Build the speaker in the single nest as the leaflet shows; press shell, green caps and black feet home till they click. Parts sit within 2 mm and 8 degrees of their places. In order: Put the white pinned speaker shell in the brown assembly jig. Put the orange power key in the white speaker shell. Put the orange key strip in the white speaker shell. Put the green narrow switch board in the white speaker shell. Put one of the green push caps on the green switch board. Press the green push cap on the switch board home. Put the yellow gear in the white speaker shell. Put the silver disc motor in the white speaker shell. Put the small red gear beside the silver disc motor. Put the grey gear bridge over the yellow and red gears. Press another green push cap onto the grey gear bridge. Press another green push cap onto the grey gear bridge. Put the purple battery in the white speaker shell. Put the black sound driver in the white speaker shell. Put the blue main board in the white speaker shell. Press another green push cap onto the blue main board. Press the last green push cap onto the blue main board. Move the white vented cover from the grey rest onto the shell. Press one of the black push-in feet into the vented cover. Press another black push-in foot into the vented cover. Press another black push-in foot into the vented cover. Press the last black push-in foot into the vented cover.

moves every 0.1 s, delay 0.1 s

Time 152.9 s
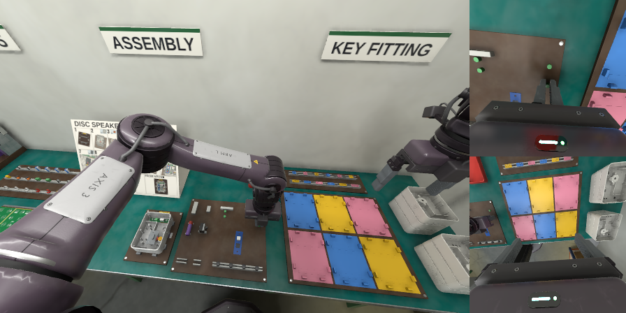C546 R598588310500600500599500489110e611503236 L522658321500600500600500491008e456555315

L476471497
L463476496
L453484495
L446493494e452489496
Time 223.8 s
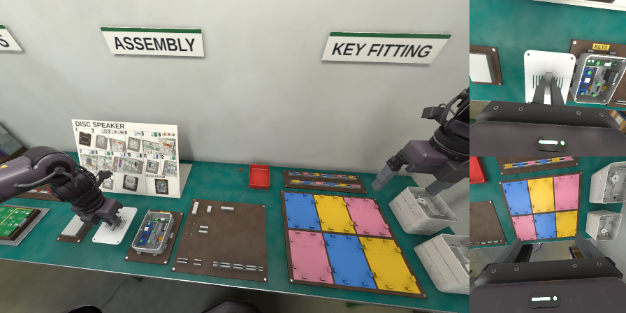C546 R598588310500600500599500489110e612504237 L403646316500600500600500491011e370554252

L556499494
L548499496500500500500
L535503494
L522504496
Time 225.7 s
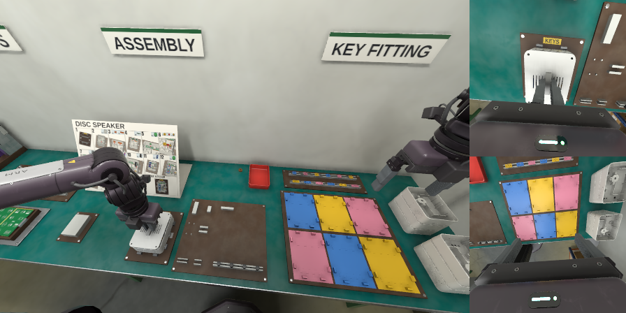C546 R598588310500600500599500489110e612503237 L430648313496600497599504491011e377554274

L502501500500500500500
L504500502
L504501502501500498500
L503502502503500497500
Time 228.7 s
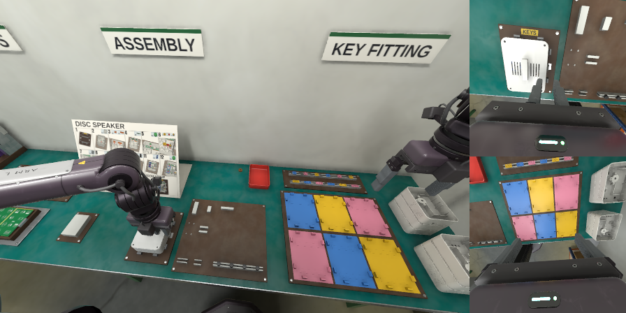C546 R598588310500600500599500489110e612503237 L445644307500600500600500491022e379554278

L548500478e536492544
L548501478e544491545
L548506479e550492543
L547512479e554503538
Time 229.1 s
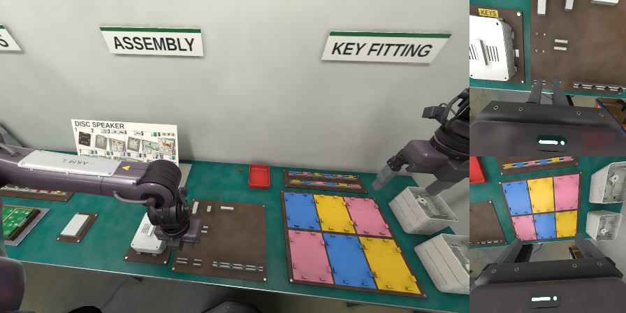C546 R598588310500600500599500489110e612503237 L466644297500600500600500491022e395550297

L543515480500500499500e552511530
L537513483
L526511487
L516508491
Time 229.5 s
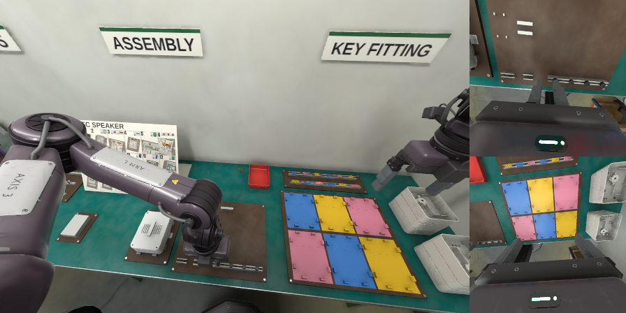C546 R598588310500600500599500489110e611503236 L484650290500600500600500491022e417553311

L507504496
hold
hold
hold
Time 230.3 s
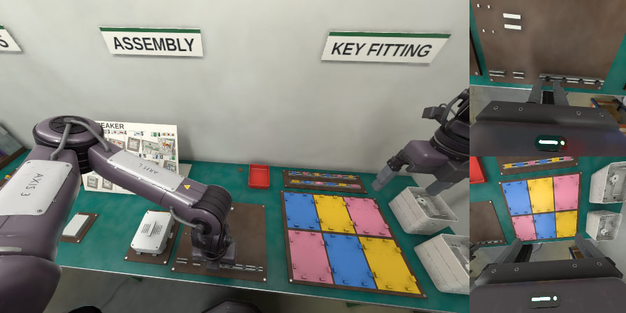C546 R598588310500600500599500489110e611503236 L487652288501600500600499491022e423555313

L499510500
L499509499
L499506499
L499503499
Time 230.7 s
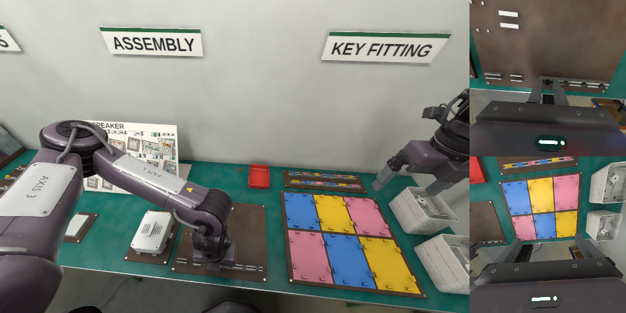C546 R598588310500600500599500489110e611503236 L487656288500600500600500491022e424558313

L499502499
hold
hold
L499499499500500500478
hold
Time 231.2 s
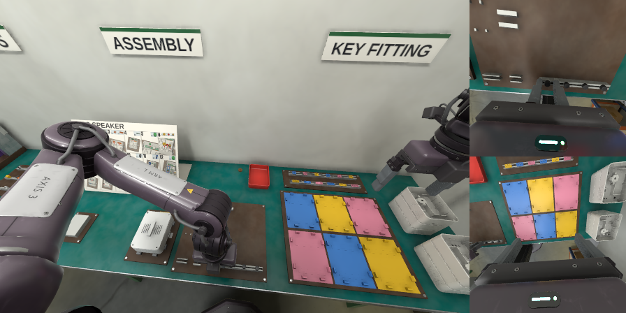C546 R598588310500600500599500489110e611503236 L487657288501600500600499491022e424559313

hold
L499500499
hold
hold
hold
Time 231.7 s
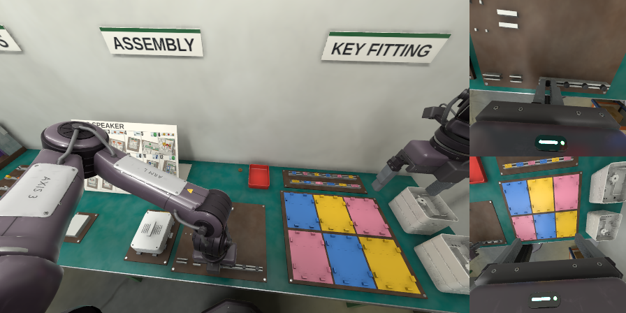C546 R598588310500600500599500489110e611503236 L487657288500600500600500491009e424559313

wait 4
L498501499
hold
hold
L498497499
L498492499
L499485499
L498479500e500478501
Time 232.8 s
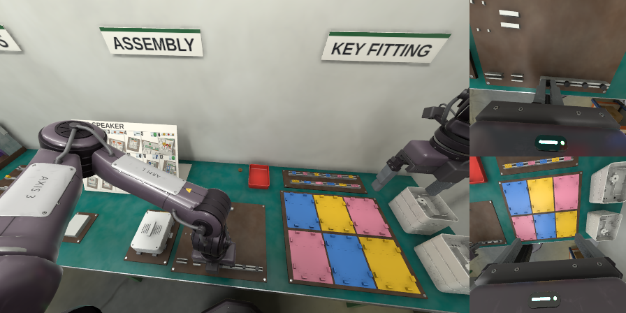C546 R598588310500600500599500489110e611503236 L487655288500600500600500491009e423558313

L490474506e492466497
L481473514
L469482523
L459494531
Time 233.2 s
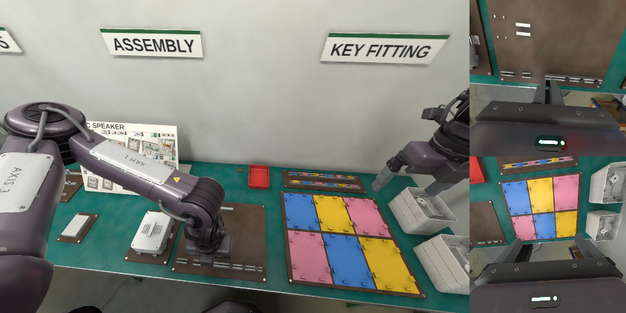C546 R598589310500600500599500489110e611503237 L483645292500600500600500491009e417547311

L454500535
L453500537
L452500538
L453500537
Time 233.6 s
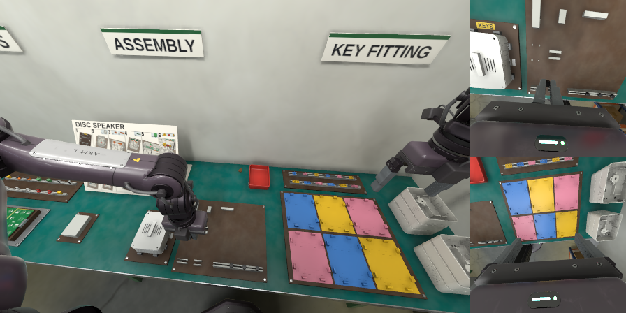C546 R598589310500600500599500489110e612503236 L462644309501600500600499491009e393545295

L457499533
L463499529501500501500
L473503521
L483505513
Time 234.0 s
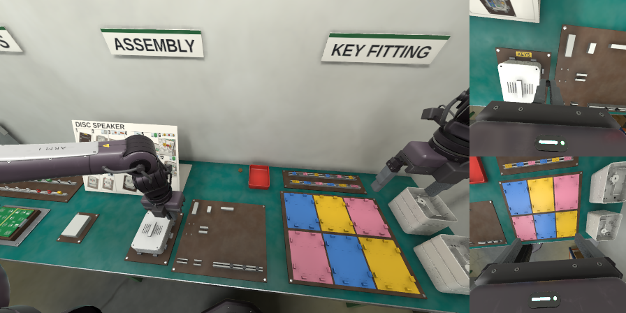C546 R598589310500600500599500489110e612503237 L446644322501600500600499491009e386546288

L492503505
hold
L500500499
hold
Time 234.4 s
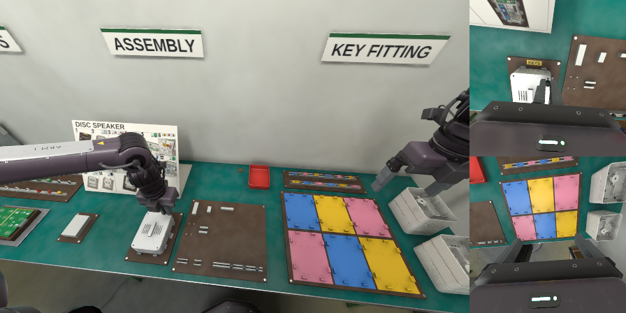C546 R598589310500600500599500489110e612503237 L441646325500600500600500491009e385547287

hold
L500500499
L500502499
L500504499
L500506499
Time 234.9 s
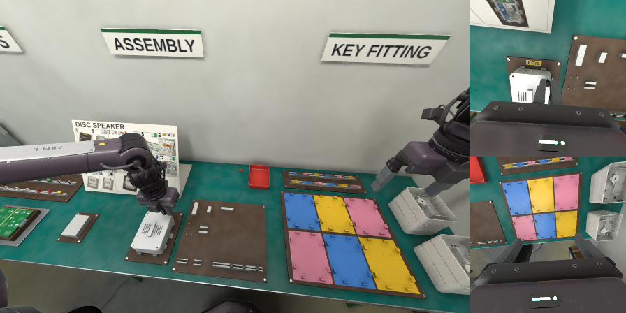C546 R598589310500600500599500489110e612503237 L441646325500600500600500491009e385547287

hold
hold
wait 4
L501499499
hold
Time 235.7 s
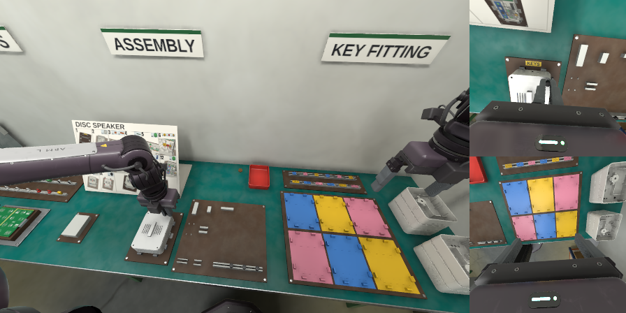C546 R598589310500600500599500489110e612503237 L441648325500600500600500491009e386548287

hold
hold
L499502499
L499505499
L500507499
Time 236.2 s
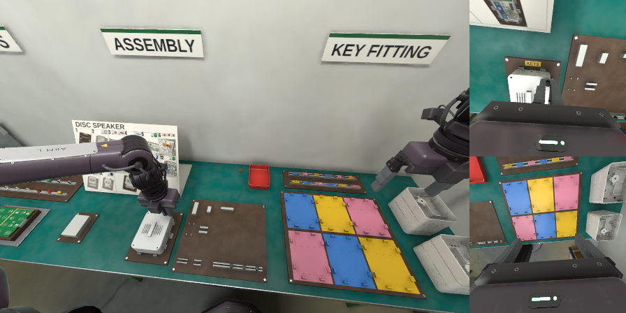C546 R598589310500600500599500489110e612503237 L441648325500600500600500491009e386548287

L500507499
L500506499
L500508499
hold
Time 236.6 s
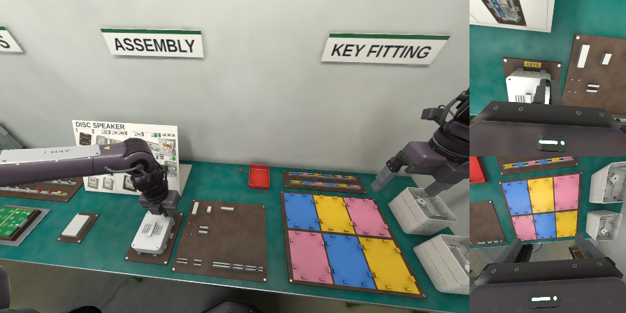C546 R598589310500600500599500489110e612504237 L441650326500600500600500491009e386549288

hold
hold
hold
L499504499
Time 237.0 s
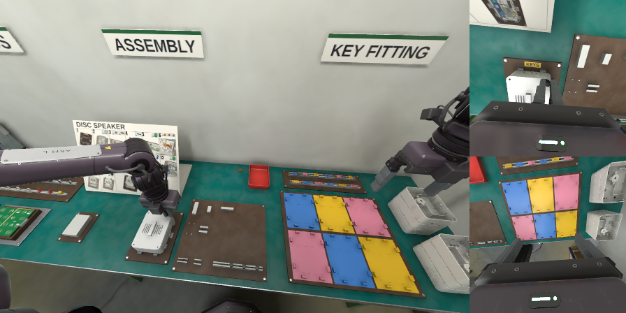C546 R598589310500600500599500489110e612504238 L441650326500600500600500491009e386549289

L499500499500500500510
L500499499500500500507
L500499499
hold
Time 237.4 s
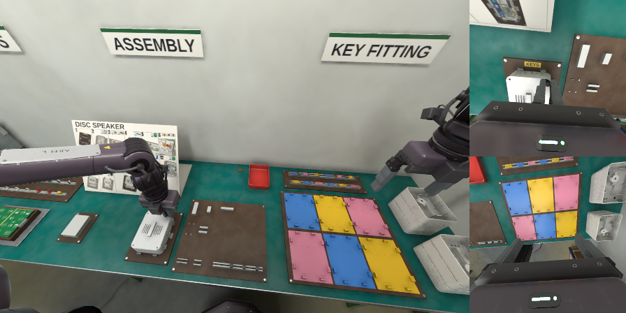C546 R598589310500600500599500489110e612503237 L441650325500600500600500491009e386548288

hold
hold
hold
hold
L499494499
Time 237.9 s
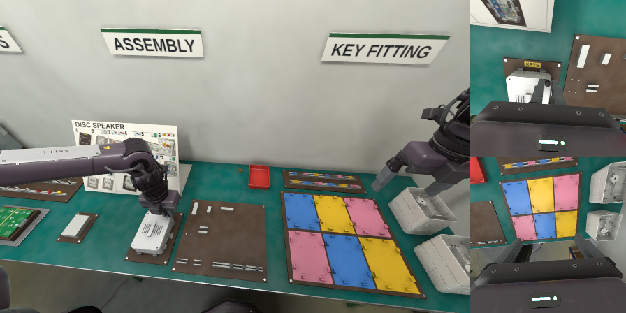C546 R598589310500600500599500489110e612503236 L441650325500600500600500491016e386549288

L501488498500500500507
L509488493
L519492486
L530496479e512496514
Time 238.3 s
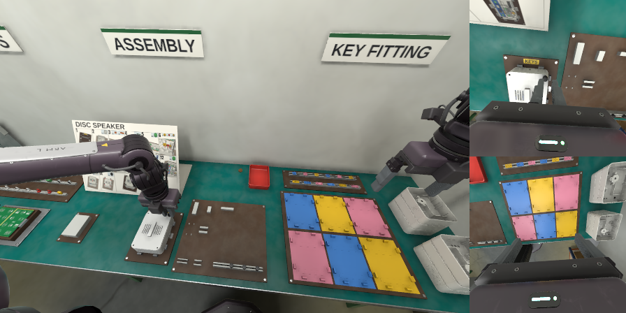C546 R598589310500600500599500489110e612503237 L444646324500600500600500491016e386548288

L539499473e519496521
L544499469e524498525
L547499468e532501529
L547500467e537502530
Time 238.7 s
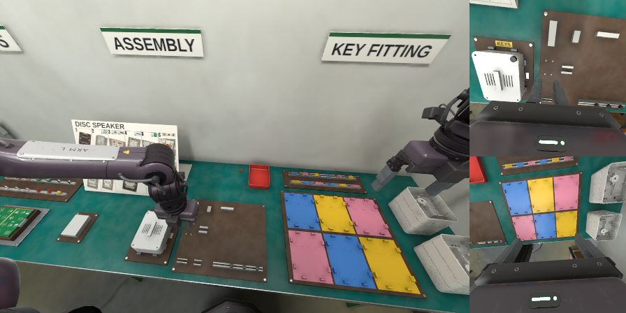C546 R598588310500600500599500489110e612503236 L461645312500600500600500491023e394546296

L547500467e541503529
L547504466e548507528
L546507467e552510525
L542510471500500499500e551514519
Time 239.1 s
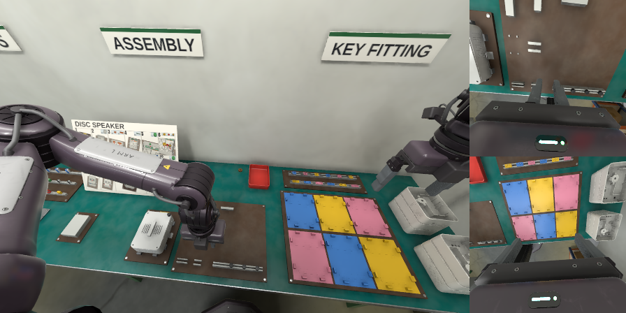C546 R598588310500600500599500489110e612503236 L482646298500600500600500491023e413548309

Re501502503 L535513474e545515513
L525512481
L515508487
L507503494
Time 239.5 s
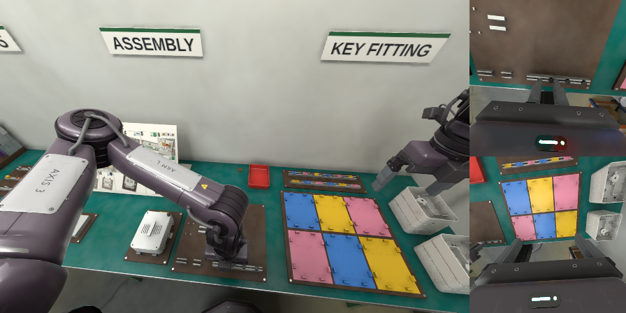C546 R598588310500600500599500489110e611504237 L496651288500600500600500491023e434554315

L501501498
hold
hold
hold
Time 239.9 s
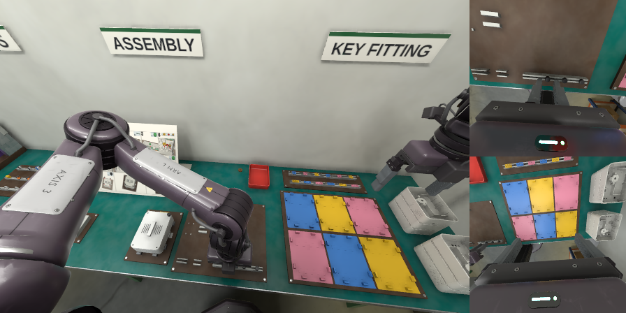C546 R598588310500600500599500489110e612504237 L497652287500600500600500491023e435555315

hold
hold
hold
L498500499
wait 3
L499505499
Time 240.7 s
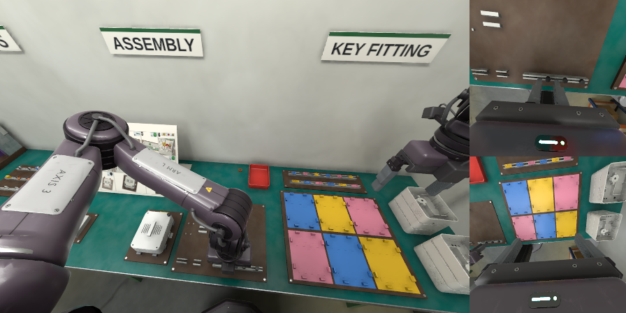C546 R598588310500600500599500489110e612504237 L497652287500600500600500491023e435555315

L499510499
L499510500
L499507500
L499505499
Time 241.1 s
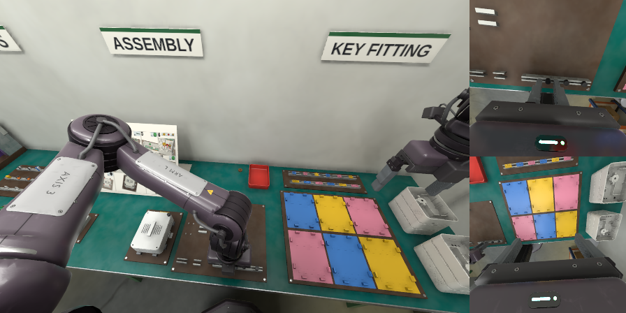C546 R598588310500600500599500489110e612504237 L497655287500600500600500491023e435557315

L500503499
hold
hold
L499499499500499500478
